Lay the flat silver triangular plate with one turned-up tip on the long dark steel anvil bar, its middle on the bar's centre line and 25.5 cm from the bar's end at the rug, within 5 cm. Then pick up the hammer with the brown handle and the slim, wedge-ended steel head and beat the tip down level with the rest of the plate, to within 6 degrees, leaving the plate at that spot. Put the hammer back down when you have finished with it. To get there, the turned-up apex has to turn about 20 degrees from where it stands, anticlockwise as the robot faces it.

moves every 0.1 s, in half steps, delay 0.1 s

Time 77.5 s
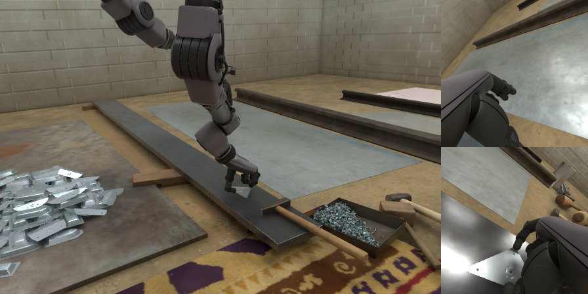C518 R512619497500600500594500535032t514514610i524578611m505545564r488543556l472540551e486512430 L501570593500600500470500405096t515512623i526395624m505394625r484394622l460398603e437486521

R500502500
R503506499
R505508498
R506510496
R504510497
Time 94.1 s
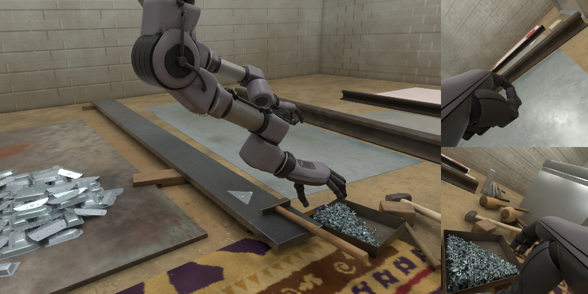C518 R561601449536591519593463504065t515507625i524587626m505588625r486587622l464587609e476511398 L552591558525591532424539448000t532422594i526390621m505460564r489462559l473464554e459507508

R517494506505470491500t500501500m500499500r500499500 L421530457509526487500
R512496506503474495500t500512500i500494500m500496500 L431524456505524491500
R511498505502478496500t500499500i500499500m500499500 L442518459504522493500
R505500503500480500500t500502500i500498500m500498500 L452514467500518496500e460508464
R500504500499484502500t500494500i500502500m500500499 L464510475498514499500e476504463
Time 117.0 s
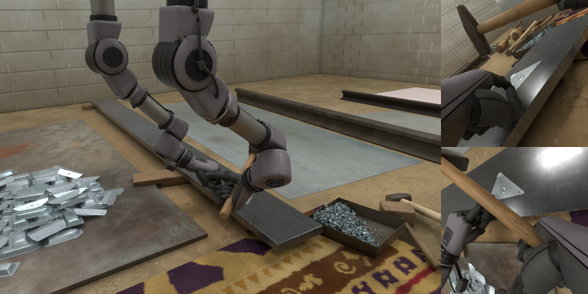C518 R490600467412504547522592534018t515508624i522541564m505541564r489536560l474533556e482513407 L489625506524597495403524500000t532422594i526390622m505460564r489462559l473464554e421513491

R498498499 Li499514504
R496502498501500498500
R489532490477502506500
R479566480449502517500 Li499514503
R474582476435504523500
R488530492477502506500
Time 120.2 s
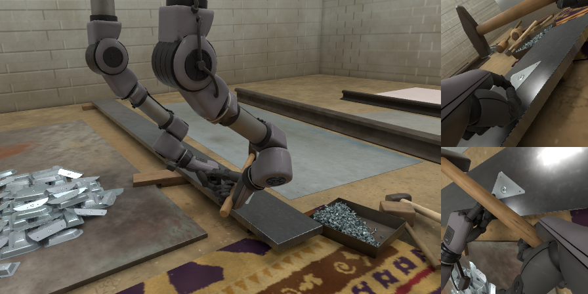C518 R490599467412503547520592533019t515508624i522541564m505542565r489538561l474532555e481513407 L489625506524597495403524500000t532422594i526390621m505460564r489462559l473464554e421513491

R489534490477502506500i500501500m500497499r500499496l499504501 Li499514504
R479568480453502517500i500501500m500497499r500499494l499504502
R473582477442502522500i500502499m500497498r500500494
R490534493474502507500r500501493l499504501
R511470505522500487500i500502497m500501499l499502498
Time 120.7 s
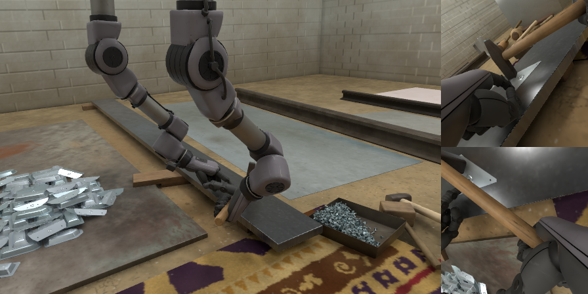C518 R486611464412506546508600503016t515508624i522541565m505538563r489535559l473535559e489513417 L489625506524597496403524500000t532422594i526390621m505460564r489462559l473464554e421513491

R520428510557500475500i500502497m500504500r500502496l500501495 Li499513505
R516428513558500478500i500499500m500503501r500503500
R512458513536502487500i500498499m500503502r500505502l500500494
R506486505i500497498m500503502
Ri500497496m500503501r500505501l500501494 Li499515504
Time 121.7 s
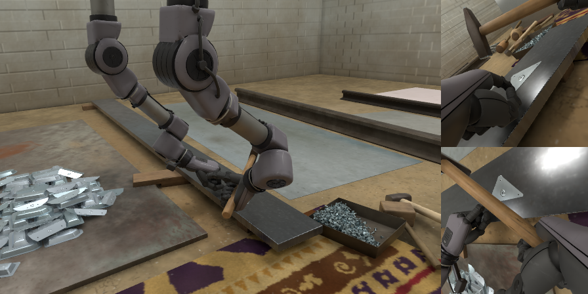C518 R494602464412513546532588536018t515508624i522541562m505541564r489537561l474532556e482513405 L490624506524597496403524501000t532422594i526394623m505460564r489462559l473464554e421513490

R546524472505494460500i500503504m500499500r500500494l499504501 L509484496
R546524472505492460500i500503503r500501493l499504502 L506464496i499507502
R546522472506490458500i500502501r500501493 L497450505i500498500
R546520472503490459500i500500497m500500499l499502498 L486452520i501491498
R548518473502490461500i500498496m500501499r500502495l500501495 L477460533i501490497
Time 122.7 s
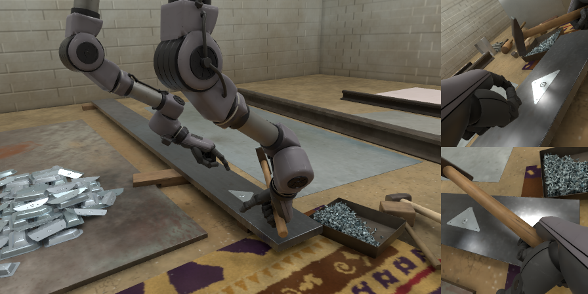C518 R519614450431565531571552547018t515508624i522542565m505540564r489536561l474534558e484512397 L484607516521598496402521501000t532422594i526390621m505460564r489462559l473464554e406509481

R554504474499486462500i500499495r500503499l500500494 L480470530
R554502474499486462500i500500495m500503498r500502495 L488484519
R554500474498486463500
R557496473498486463500
R556492474498486463500i500502500m500500499r500500495l499503500
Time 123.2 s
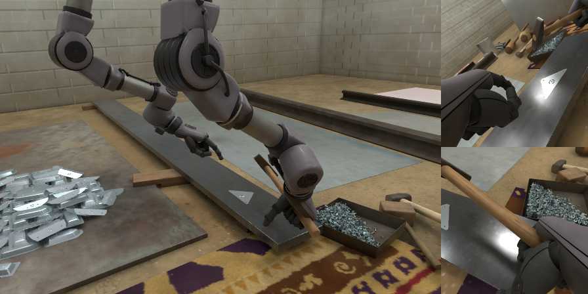C518 R535616441455587519578528556018t515508624i522541563m505540564r489538562l474532556e485511394 L480602521521598496402521501000t532422594i526390621m505460564r489462559l473464554e401508483

R556492474496484464500i500502501r500501493l499504502
R553490475495484466500i500503501m500500498r500501493
R552488477496484464500i500502498r500501493l499503500
R551490479497484467500i500501496m500501497l499502498
R551500479496486469500i500500494l500501496
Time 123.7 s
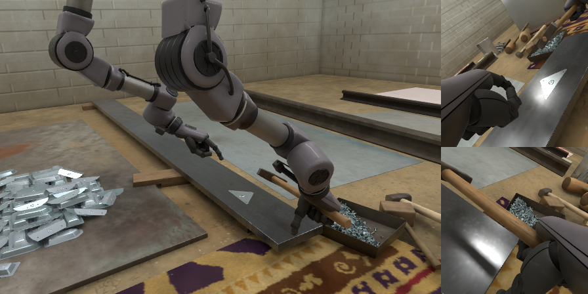C518 R549615435481598509575509565019t515508624i522543566m505540564r489536560l474535559e486511391 L480602521521598496402521501000t532422594i526390621m505460564r489462559l473464554e401508483

R543518482498488474500
R523544489501492485500
R507560499i500500499m500501501r500504500l500501495
R501560503m500502501r500504501l500500494
R501552503i500500498m500503501r500505501
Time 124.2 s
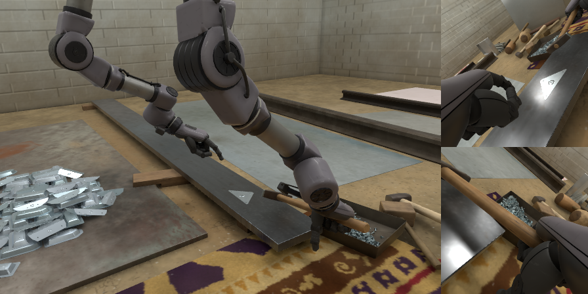C518 R556627432496600505571499571018t515508624i522541565m505540565r489537561l474534557e498512397 L480602521521598496402521501000t532422594i526390621m505460564r489462559l473464554e401508483

R503538499502500501500i500501496m500503499l500501494
R501526498i500501496m500502498r500502497l500501495
R498514499i500501496m500501497r500501494
R498506499499500502500
hold
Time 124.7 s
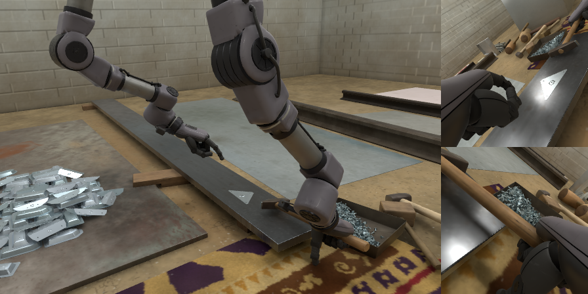C518 R557632432496600507571498571018t515508624i522541563m505541564r489538561l474533557e508512401 L480602521521598496402521501000t532422594i526390621m505460564r489462559l473464554e401508483

Ri500501502m500498500r500500497l499503499
Rm500497500r500500495l499503500
R500504500495500502500i500501502r500500495
Ri500500499m500501499r500500498l500500498
R499502502i500499498m500503500r500501500l500498498
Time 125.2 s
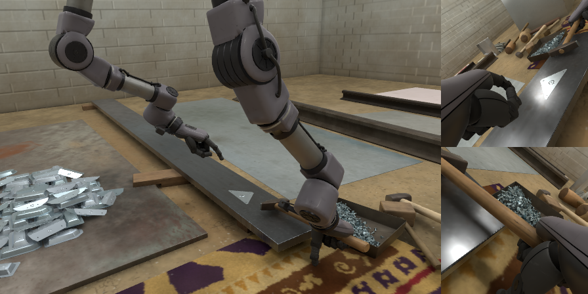C518 R557632432495600505571500570017t515508624i522542565m505539564r489537561l474535559e508512401 L480602521521598496402521501000t532422594i526390621m505460564r489462559l473464554e401508483

Rt500499500i500500498l500499499 L500500500
Rt500498500
Rt500498500m500502500r500501499
Rt500495501i499497513m500500518r500500516l500499513
Rt500494501i500515549m500517547r499517547l498513540
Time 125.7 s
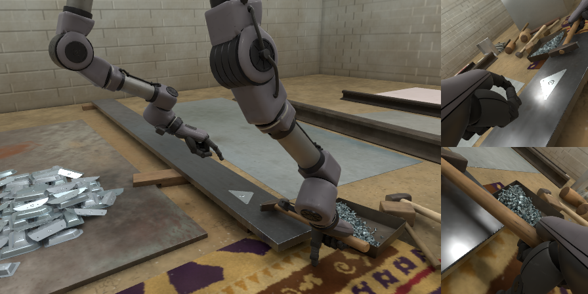C518 R556632432495600505571500570020t515506624i522541565m505541566r489537563l474533560e507512401 L480602521521598496402521501000t532422594i526390621m505460564r489462559l473464554e402508483

Rt500495500i502538555m500528550r498536553l493539547
Ri502536538m500533534l492543532
R499498497i502525512m500519511r499519510l494529510
R499488497t500501500i501511503m500516506r499515504l497513501
R498474499t500502500i501509502m500512504r499512503l498511501
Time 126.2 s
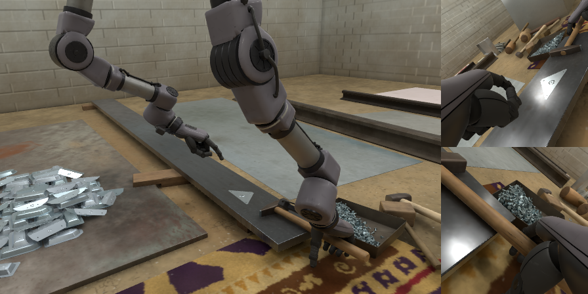C518 R557632432495600505571500570059t515500625i523576624m505572621r487571618l466574609e505512401 L480602521521598496402521501000t532422594i526390621m505460564r489462559l473464554e402508483

R499458502i501506501m500510503r499511502l499507501
R499446502500500500500t500502500i500504501m500506502r499506501l499504500
R499436502t500502500m500503501l499503499
R502430501t500503500i500502500
R502428501t500503500m500501500r500501500
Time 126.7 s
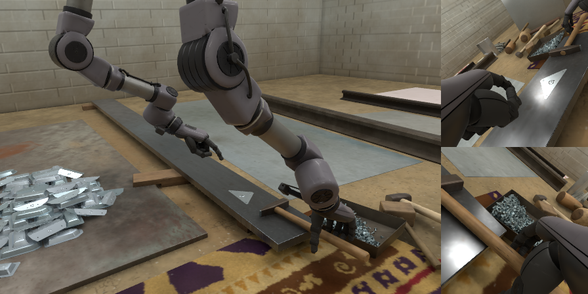C518 R556617432495600505571501571066t515504625i524585625m505585625r486585622l464585609e490511392 L480602521521598496402521501000t532422594i526390621m505460564r489462559l473464554e401508483

R502432501t500503500l500501500
R501454503t500503500
hold
hold
R500500500
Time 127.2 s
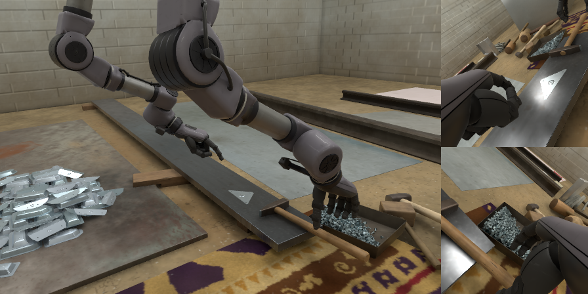C518 R557607432495600504571501571063t515507625i524586625m505586625r486586622l464586609e484510387 L480602521521598496402521501000t532422594i526390621m505460564r489462559l473464554e401508483

hold
hold
hold
hold
hold
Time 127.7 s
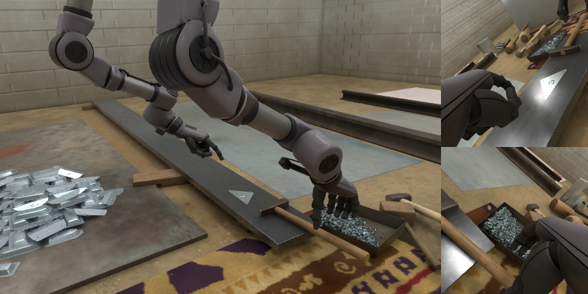C518 R556607432495600505571501571063t515508625i524586625m505586625r486586622l464586609e484510387 L480602521521598496402521501000t532422594i526390621m505460564r489462559l473464554e402508483

hold
hold
hold
hold
hold
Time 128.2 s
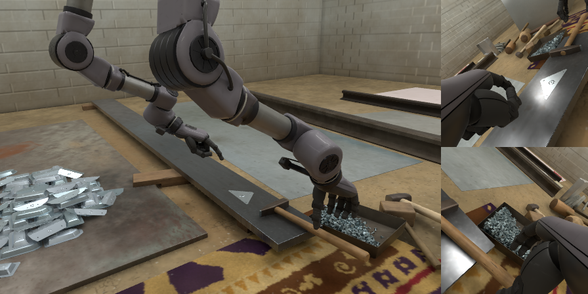C518 R557607432495600505571500571063t515508625i524586625m505586625r486586622l464586609e484510387 L480602521521598496402521501000t532422594i526390621m505460564r489462559l473464554e402508483

hold
hold
hold
hold
hold
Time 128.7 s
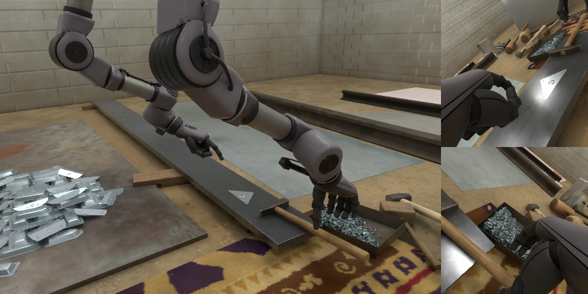C518 R557607432495600505571500571063t515508625i524586625m505586625r486586622l464586609e484510387 L480602521521598496402521501000t532422594i526390621m505460564r489462559l473464554e402508483

done
